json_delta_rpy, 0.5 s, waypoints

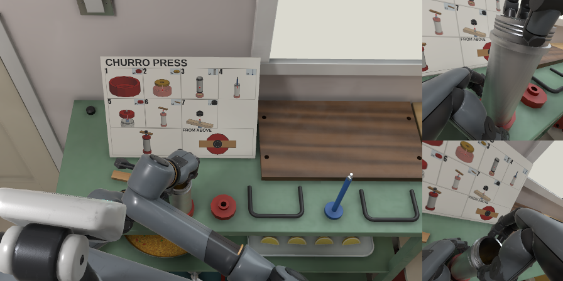R 471 56 168, 0 1 -100, 96 -26 -1, 50, tips 17 12 124, 26 78 124, 6 78 124, -13 42 57. L 468 63 25, 4 -72 -69, -100 -5 0, 64, tips 17 -7 124, 27 -87 124, 6 -88 125, -14 -43 56. Base. Camera -59 -193 1223, 52 17 -84, 31 -95 0

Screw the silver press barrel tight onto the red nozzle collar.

{"right": {"position": {"x": -0.2, "y": -1.5, "z": -1.1}, "rotation": {"roll": -0.9, "pitch": -0.1, "yaw": -4.4}, "grip": 0.38, "thumb": {"thumb_x": 0.1, "thumb_y": 2.5, "thumb_z": 0.0}, "index": {"index_x": 0.0, "index_y": -1.0, "index_z": 0.0}, "middle": {"middle_x": 0.0, "middle_y": -1.0, "middle_z": 0.0}, "ring": {"ring_x": 0.2, "ring_y": -0.4, "ring_z": 0.2}}, "left": {"position": {"x": 0.3, "y": 0.1, "z": -0.5}, "rotation": {"roll": 0.1, "pitch": 0.4, "yaw": 0.1}, "grip": 0.51, "thumb": {"thumb_x": 2.8, "thumb_y": -34.8, "thumb_z": -5.9}, "index": {"index_x": -1.0, "index_y": 18.1, "index_z": -0.8}, "middle": {"middle_x": -1.0, "middle_y": 17.0, "middle_z": -2.9}, "ring": {"ring_x": 0.1, "ring_y": -0.1, "ring_z": 0.0}}}
